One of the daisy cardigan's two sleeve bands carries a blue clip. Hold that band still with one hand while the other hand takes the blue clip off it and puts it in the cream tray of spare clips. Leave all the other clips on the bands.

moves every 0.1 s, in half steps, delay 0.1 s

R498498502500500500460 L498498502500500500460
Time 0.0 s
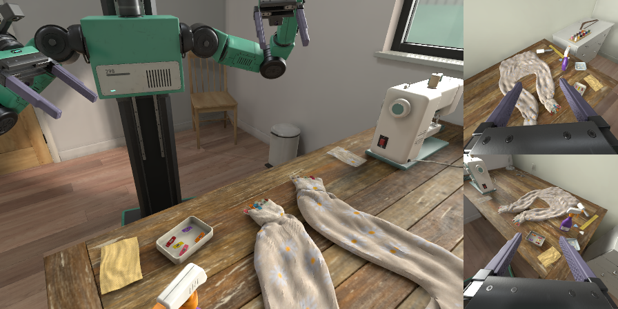C530 R427551369580555477472500404080e343573412 L528528401506555417400506497080e534553490

R504502502500500500460 L498502502500500500460
R512508503500500500460 L498510500500498500460
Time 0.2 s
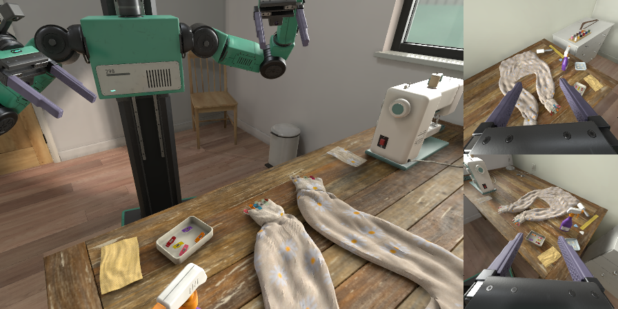C530 R428551369580555477472500404043e343572412 L527528401506555417400506497049e534554490

R528520504502498500460 L498522500502496502465
R544532505504496502460 L498536498504496502500
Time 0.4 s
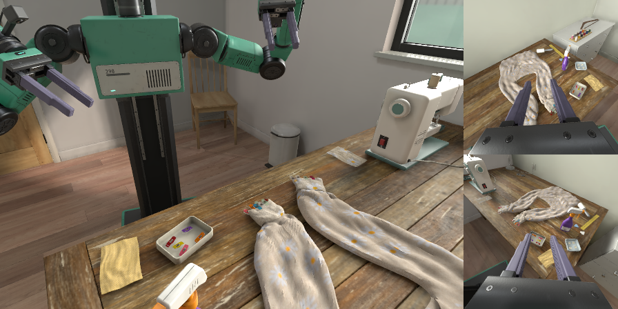C530 R429553369580556477472500404031e343573412 L527529401507555417400506496025e534554490

R563542506504496502500 L498554496506494502500
R575550507504496502500 L498568496508492503500
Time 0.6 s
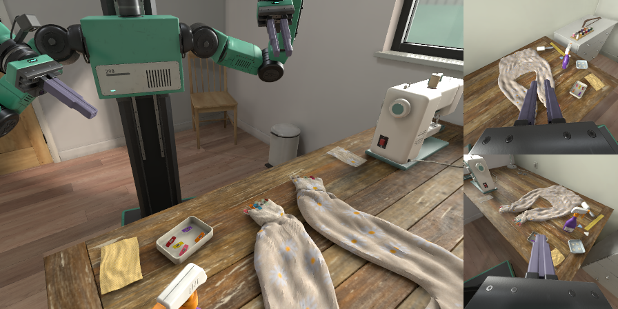C530 R437558370580557480474502403000e346574410 L527536400508558419400506494014e532558491

R579556509504496504500 L496576496510490505500
R581556509504496504500e549522483 L494578494510490505500
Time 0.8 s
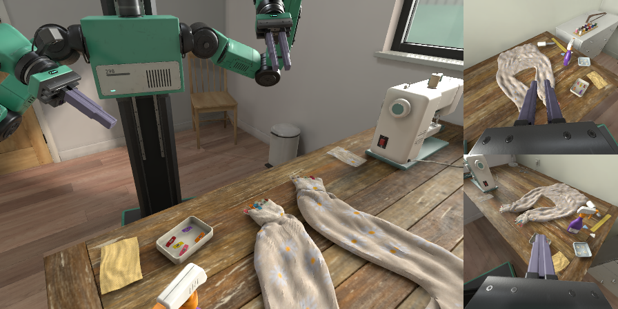C530 R446564371579558482476504403000e350575408 L527544399510561421401504490014e530562492

R581556509506496502500e555526484 L492580495508490503500
R581556509506496502500e557524488 L492580495508488503500
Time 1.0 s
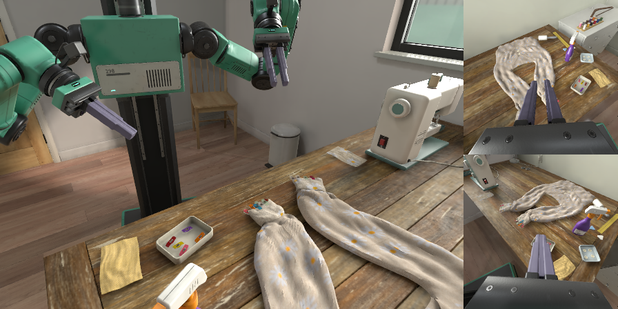C530 R452569371579559484477505403000e352576407 L527550399511563423401503488014e529564493

R581556509504496502500e558522490 L492580495510488503500
R581556509504496502500 L490580495510490503500
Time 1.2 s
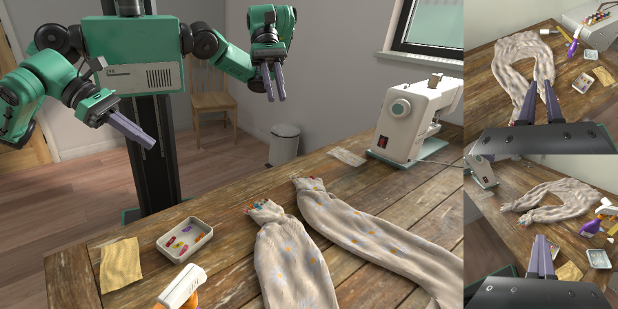C530 R463576372579560487479507403000e362580405 L526561397515566426402502482014e525569495

R581558509506496504500 L488580495510488505500
R581556509506496504500 L488578493512486505500
